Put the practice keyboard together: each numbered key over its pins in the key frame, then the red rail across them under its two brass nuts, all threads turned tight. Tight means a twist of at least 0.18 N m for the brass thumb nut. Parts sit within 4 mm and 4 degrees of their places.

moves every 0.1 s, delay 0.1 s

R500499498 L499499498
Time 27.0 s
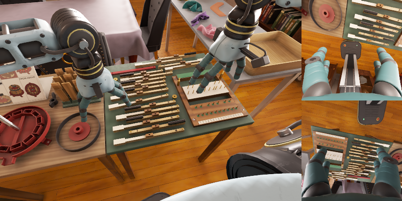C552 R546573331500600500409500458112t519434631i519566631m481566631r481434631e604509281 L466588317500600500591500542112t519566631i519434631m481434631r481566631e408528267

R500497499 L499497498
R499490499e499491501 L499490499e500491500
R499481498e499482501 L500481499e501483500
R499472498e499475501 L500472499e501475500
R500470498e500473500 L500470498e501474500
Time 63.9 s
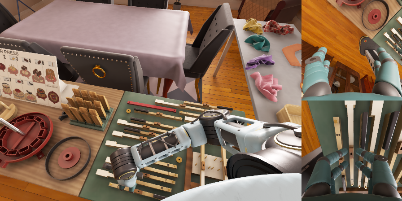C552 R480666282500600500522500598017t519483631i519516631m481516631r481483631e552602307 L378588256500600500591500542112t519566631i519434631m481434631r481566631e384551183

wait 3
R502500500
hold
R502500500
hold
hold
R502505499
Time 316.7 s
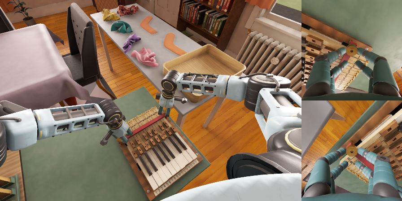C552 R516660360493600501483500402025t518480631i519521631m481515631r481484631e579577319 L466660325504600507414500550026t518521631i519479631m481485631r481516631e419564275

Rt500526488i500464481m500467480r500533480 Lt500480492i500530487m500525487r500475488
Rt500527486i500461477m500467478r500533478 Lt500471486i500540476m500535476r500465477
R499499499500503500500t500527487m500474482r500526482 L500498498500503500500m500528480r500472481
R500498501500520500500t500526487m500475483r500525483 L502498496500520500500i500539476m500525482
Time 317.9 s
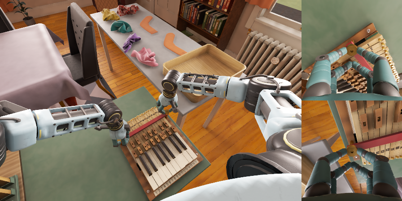C552 R520660364499600507401500485019t518483630i519518630m481504626r481494627e580578317 L469660320508600498520500598018t519517630i519483630m481496626r481506626e419564274

R506498499500544500500t501522489m500479486 L497498492500544500500
R505498498500538499500 L497499493500538500500
R504498497501536499500 L497498494500536500500
R504498497500536500500 L496498495501535500500
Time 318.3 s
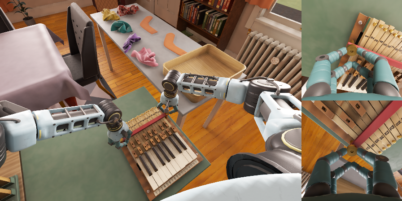C552 R522660363503600507406500534019t519483630i519518630m481504626r481494627e580580317 L468660318506600494565500576018t518517630i519483630m481496626r481506626e419565274

R504498496500535500500 L496498495501535500500
R504498496500535500500 L495498495501535500500
R503498495500535500500 L495499496500535500500
R503498495500535500500 L495499496500535500500
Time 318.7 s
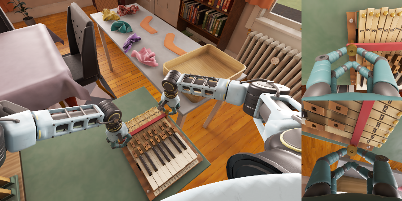C552 R524660362505600506428500569018t519483630i519518630m481504626r481494627e580581316 L466660317504600493590500544018t519517630i519483630m481496626r481506626e418565274

R502499494500535500500 L495498497500535500500
R502499494500535500500 L494498498500536500500
R501498494500536500500e498502500 L494499498500536500500
R501498494500536500500e498501501 L494499499501536500500
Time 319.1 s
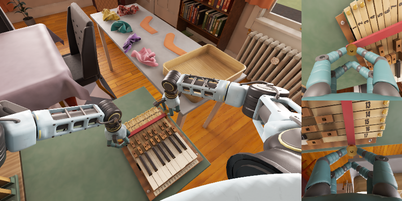C552 R525660361507600503467500595018t519483630i519518630m481504626r481494627e580582315 L464660317500600491600500498018t519517630i519483631m481496626r481506626e419565274

R501498494500536500500 L494499499501536500500
R500499494500535500500 L494499500501536500500
R499499494500535500500 L495499501500536500500
R499499494500535500500 L495499501500536500500
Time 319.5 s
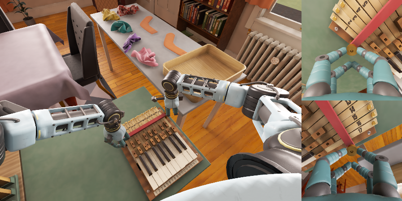C552 R525659359508600499508500600018t518483630i519518630m481504626r481494627e580583315 L462659317496600493591500458019t520517630i519482631m481496626r481506626e418564275

R499499494500534500500t500517493i500474487m500484490r500517490 L495499501500534500500t499482492i501529484m500518489r500482489
R499499496500525500500t500506498i500491497m500494497r500506497 L496499501500525500500t500494498i500511496m500506497r500494497
R499499497t500499500i500501500m500501500r500499500 L498499500t500501500i500499500m500499500r500501500
Rt501498500i500503500m500503500r500497500 Lt500503500i500497500m500497500r500503500
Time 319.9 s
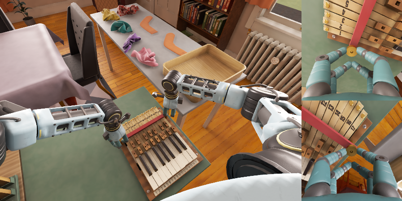C552 R525659358507600497533500594021t517481630i519518630m481505627r481493627e579584314 L461659318495600494577500436021t520518630i519481631m481495627r481507627e419564274

Rt501497500i500505500m500505500r500495500 Lt499505500i500495500m500495500r500505500
Rt501494500i500508500m500514502r500488502 Lt499508500i500494499m500487502r500512502
Rt501493500i500507500m500515503r500487503 Lt499507501i500495500m500485503r500513503
Rt500497500i500503500m500514503r500488503 Lt499502501i500497500m500487503r500512503
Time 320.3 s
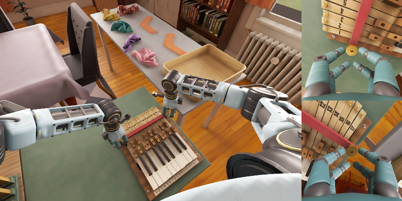C552 R525659358507600497534500594036t519474631i519526630m481518629r481482629e580584314 L461659318495600494576500435035t519526630i519475631m481482629r481518629e419564275

R501499499500496500500m500509502r500492502 L501499498500496500500m500491503r500508503
R501498502500477500500m500505502 L503499497500477500500r500505502
R500497505500454500500m500503501r500497501 L505498495500454500500m500497501r500503501e500500500
R499498508500438500500i500499501 L508499495500437500500r500502500e501501500
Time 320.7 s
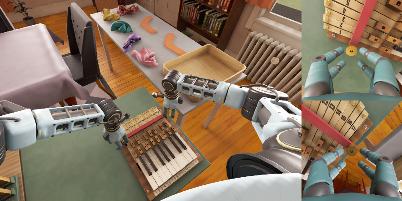C552 R525659359508600500503500600035t518475631i519526630m481524631r481476631e580584315 L462659317497600492593500463034t518525631i519474631m481476631r481524631e419564275

R498500508501435500500t500505501i500495501m500495501r500505501 L509500496501435500500t500495500i500506500m500505500r500495500
R499500506501453500500t500511500i500489500m500490500r500510500 L507501498501453500500t500490500i500511500m500505500r500495500
Rt500503500i500495499m500494499r500505499 Lt500493500
R500499500500492500500t500512496i500481493m500481493r500519493 Lt500495500i500505500m500505500r500495500
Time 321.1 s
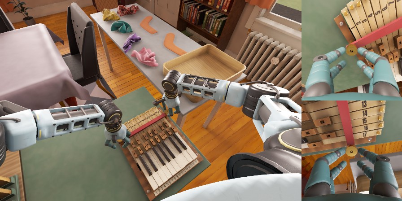C552 R525659362507600504453499589024t518480631i519520631m481517631r481483631e580582316 L465660317501600492599500513023t518519631i519480632m481480631r481520631e419564275

Rt500520490i500469484m500470484r500530484 Lt500501500i500499500m500505500r500495500
Rt500526486i500461476m500464477r500536477 L499499499500500499500i500499499
Rt500525487i500463477m500475483r500525483 Lt500489496i500518494m500514495r500486495
Rt501526487i500461476m500475483r500525483 Lt500478491i500533484m500526486r500473486
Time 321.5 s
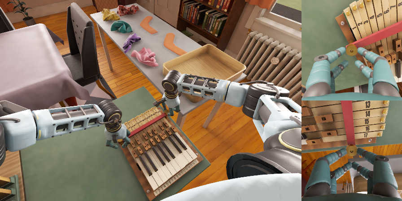C552 R525660362507600504453500588019t518483629i519518630m481505626r481495626e580582315 L465659317501600492599500514024t518520631i519480631m481486630r481514631e418564274

R499498498500502500500t501525488 L499499498500502500500t500471485i500541475m500534477r500466477
R500498497500512500500 L498499498500511500500t500473486i500538477m500524483r500476483
R500498495500523500500 L496499498500523500500t501474488i500537479m500521487r500479486
R500498494500532500500 L495499499500531500500t501476489i500536480m500520488r500480488
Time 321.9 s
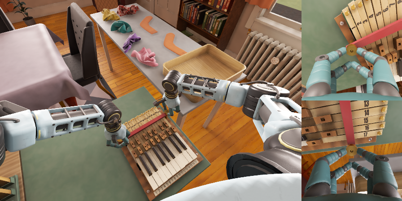C552 R525660361507600503463500593018t519483629i519517630m481505626r481495626e580582315 L464660317500600492600500502019t518517630i519482631m481495626r481505626e418564274

R498498492500535500500e498502500 L494499499500534500500m500519488r500481488
R497498492500536500500 L494499500500535500500t499478490i500535481m500519489r500482489
R495498492500536500500 L494499500501535500500t499480491i500534482m500517489
R494498493500536501500 L494499501501535500500i500533483m500517490r500483490
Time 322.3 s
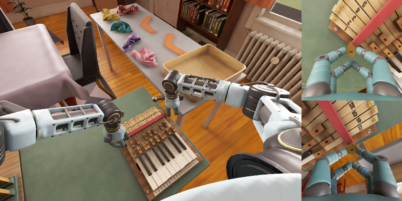C552 R526660359508600500503500600017t517483629i519516630m481505626r481495626e579583315 L462659317497600492593500463019t520516630i519481631m481495626r481505627e418564274

R494498493500534501500 L494499501500534499500t499481492m500516491r500484491
R496499495500525500500 L496499500500524499500i500532483
L497500499500513500500m500515491r500485491
Lt498482493i501530485m500515492
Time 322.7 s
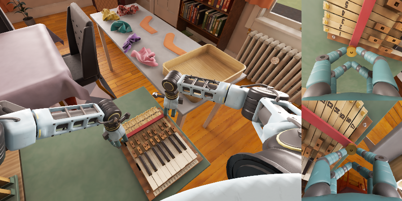C552 R525660357508600497534500594016t518483630i519515630m481505626r481495626e579584314 L461659318495600494577500436017t520516630i519482631m481495627r481505627e417564274

Ri500465477 Li501530485m500514492r500486492
Lt499484493i501529486m500513493r500487493
R495498500500502501500 L497500496499502500500t499485494i501527487m500512494r500488494
R494498499500509501500 L496500497499509500500i501527487m500511494r500489494
R494498497501518501500 L495500498500518500500i501526487
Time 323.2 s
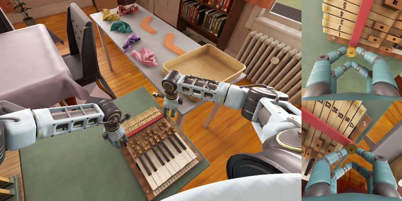C552 R525660357508600496537501593016t518483630i519515630m481505626r481495626e579584314 L461659319495600494574500433018t520516630i519482631m481494627r481505627e418564275

R493498496501525500500 L494500499500524500500i501526488m500510495
R492498497501526500500 L494500499500526500500t498486495i502526488r500490495
R492498499501519500500t501524489i500466479m500476484r500524484 L494500498499519500500i502526488
R493498500501511501500 L494500497i502525488
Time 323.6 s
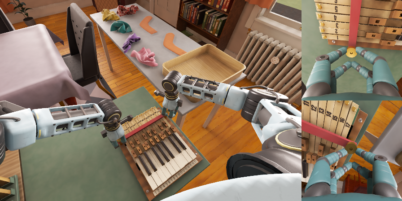C552 R524660356507600495560500580015t517484629i519515629m481505626r481495626e578586313 L460659320494600496554500416018t520516631i519482631m481494627r481506627e417563275

Li502525488m500509495r500491495
Lt499486495i502525489m500509496
Rt502521489i500467480m500478485r500522485 Lt499487495i502525489m500508496r500492496
Rt501516493i500475487m500483490r500517490 Li502524489
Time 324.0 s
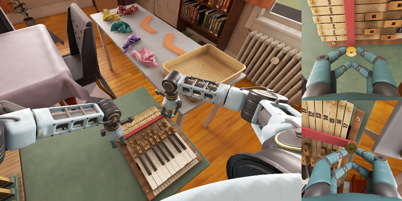C552 R524660356506600495563500578015t517484629i519515630m481505626r481495626e579586313 L460659320493600496551500414019t519517631i519481631m481494627r481506627e418563275

Rt501506498i500491497m500494497r500506497 Li502524489
Rt500499500i500501500m500501500r500499500 Li503524489
Rt501497500i500503500m500503500r500497500 Li503524489
Rt501496500i500504500m500505500r500495500 Li503524489
Rt501493500i500507500m500512502r500487502 Li503524489
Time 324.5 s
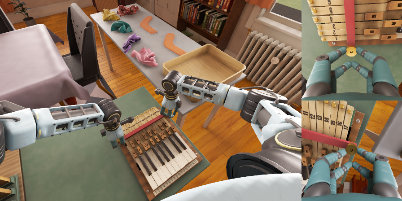C552 R524659356506600495563500578024t517480630i519519630m481508627r481492627e579586313 L460659319494600496551500414019t519517631i519482631m481494627r481506627e418563275

Rt501493500i500508500m500514503r500486503 Li503524489
Rt501495501i500505501m500513504r500487504 Lt499485494i503525489m500510495r500490495
R500499498500497500500t501499501r500491503 Li503526488
R500498500500484500500t501501501i500500501m500505502 Lt500484494i503526488
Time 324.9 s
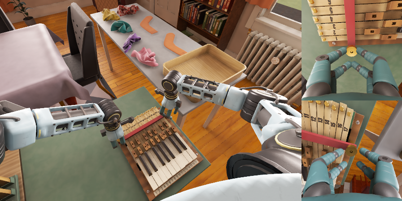C552 R524659356506600495563500578036t518473631i519526631m481522630r481478630e579586313 L460659319494600496551500414019t519517631i519482631m481494627r481506627e418563275

R501497503500469499500 Li503526488r500490494
R502497504500458499500m500502500e499492506 Li503526488
R502499505500453500500r500499500 Li503526488
R501500505500452500500m500501500 Li503526488
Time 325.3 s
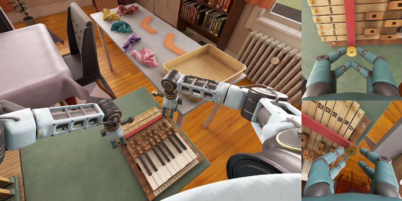C552 R525659358508600498518500598034t519475631i519525631m481525631r481476631e579584314 L461659319494600496551500414019t519517631i519482631m481494627r481505627e419563275

R500501505500455500500 Li503526488r500490495
R499500503500468500500 Li503526488
Li503526488
Lt499485494i503526488
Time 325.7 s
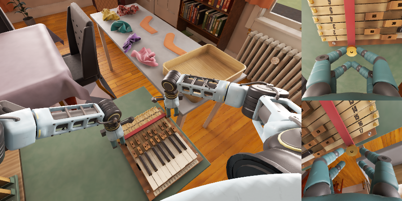C552 R525660360508600501483500598034t519475631i519525631m481525631r481475631e579583315 L460659319494600496551500414019t519517631i519482631m481494627r481506627e419563275

R500499499 Li503526488
Li503526488
Li503526487m500511494
Lt499484494i503527487r500489494
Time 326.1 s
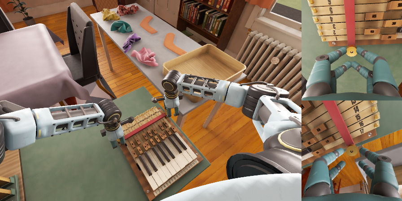C552 R525660360507600501483500599034t519475631i519525631m481525631r481475631e579583315 L460659319494600496551500414019t519517631i519482631m481494627r481506627e418563275

Li503527487
R498498498 Li503527487
Rt500506500i500493500m500494500r500506500 Li503527487
Rt500503499i500495499m500496499r500504499 Li504527487
Rt500512496i500481494m500482494r500518494 Li504527487
Rt500505500i500494500m500495500r500505500 Li504527487
Rt500500501i500501500 Li504527487
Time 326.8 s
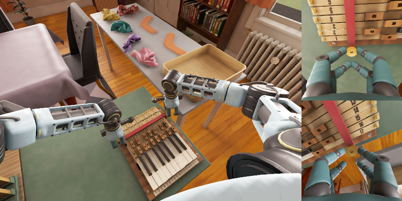C552 R525659360507600501483500599021t519481630i519519630m481514628r481486628e579583315 L461659319494600496551500414019t519517631i519482631m481494627r481506627e418563274

Rt500497502m500501503r500499503 Li504527487
Rt500508497i500485494m500490496r500510496 Li504527487
Rt500519491i500469485m500474486r500526486 Li504527487
R499499498501502500500t500528485i500459475m500464475r500536475 Li504527487
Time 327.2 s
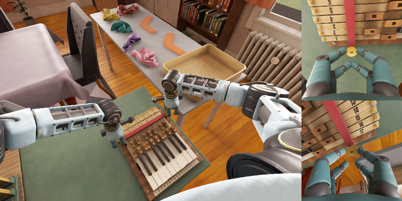C552 R525659360507600501483500599020t519481630i519518630m481507627r481493627e579583315 L460659319494600496551500414019t519517631i519482631m481494627r481506627e418563274

R499498496501511500500t500526487m500472481r500528481 Li504527487
R499498495500523500500 Li504527487
R499498494500531500500 Li504527487
R499498493500534500500 Li504527487
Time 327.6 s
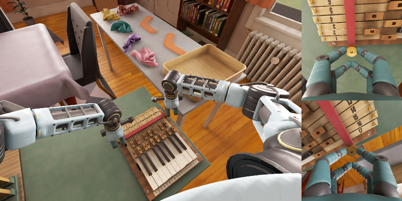C552 R525660359507600500499500600018t518483630i519517630m481505626r481495626e579583314 L460659319494600496551500414019t519517631i519482631m481494627r481506627e418563274

R498498493500535500500 Li504527487
R497498493500535500500 Li504527487
R497499493500536500500e497502500 Li504527487
R497499493500534500500 Li504527487
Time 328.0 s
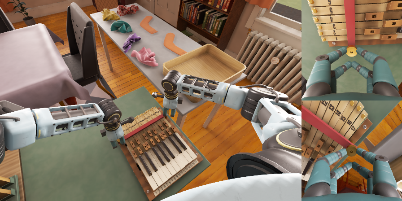C552 R524660357507600497543500590018t517482630i519517630m481505626r481495626e579585313 L460659319494600496551500414019t519517631i519482631m481494627r481506627e418563274

R497499495500525500500 Li504527487
Li504527487
Li504527487
Li504527487
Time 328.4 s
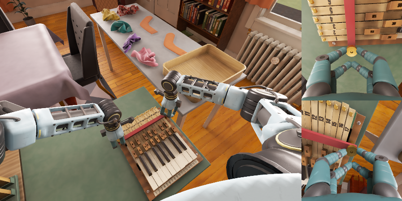C552 R524660356506600496561500580019t517482630i519517630m481505626r481495626e579585313 L460659319494600496551500414019t519517631i519482631m481494627r481506627e418563274

Li504527487
R500498498500503500500i499460475 Li504527487
R499498497500511500500 Lt499485494i504527487
R498499496500519500500i499460474 Li504527487
R497499495500526500500i499460474 Li504527487
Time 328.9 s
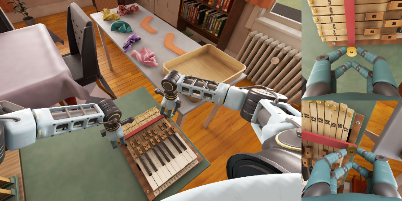C552 R523660356505600495567500574019t517482630i519517630m481505626r481495626e579586313 L461659319494600496551500414019t518517631i519482631m481494627r481506627e419563274

R496499495500527500500i499460474 Li504527487
R496498497500520500500i498460474 Lt500484494i504527487
R495498500500511500500i498462475 Li504527486
Rt502524489i498463476m500475483r500525483 Li504528486
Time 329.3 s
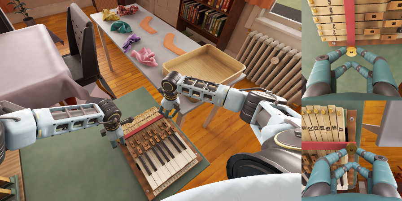C552 R523660355505600493583500555017t517483629i519516630m481505626r481495626e579587313 L460659320493600496551500414019t519517631i519482631m481494627r481506627e418563275

Ri498463476 Li504527486
Rt502523489i498463476r500524483 Li504527486
Rt501523490i498463477m500476484r500524484 Lt499489496i503521491m500508496r500492496
Rt501522490i498464477m500477484r500523484 Lt500496499i501508498m500503499r500497499
Ri498464477m500477485r500523485 Lt500501500i500499500m500499500r500501500
Ri498464478 Lt500503500i500497500m500497500r500503500
Ri498465478r500522485 Lt500505500i500496500m500495500r500505500
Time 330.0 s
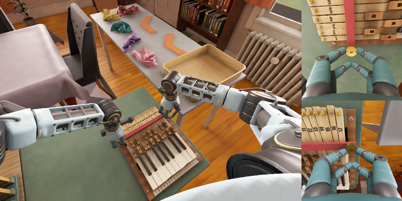C552 R523660355505600493584500555017t517483630i519516630m481505626r481495626e578587313 L460659320493600496551500414022t519518631i519480632m481493627r481507627e418563275

Ri497465478m500478485 Lt500509500i500493499m500487502r500513502
Rt502521491i497465478m500478486r500522486 Lt500506500m500486503r500514503
Ri497465478 Lt500503500i500498500m500487503r500513503
Ri497465479
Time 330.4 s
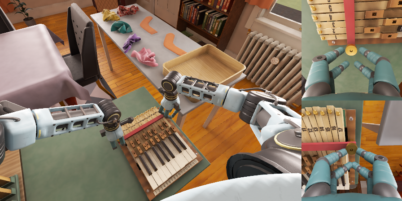C552 R523660355505600493584500554017t518483630i519516630m481505626r481495626e579587313 L460659319493600496551500414036t519526631i519474631m481482629r481518629e418563275

Ri497465479 Lm500495501r500505501
Rt501520491i497466479m500479486r500521486 L499500499500498500500i500501500
Ri497466479 L500499498500485500500
Ri497466479 L502499496500470500500
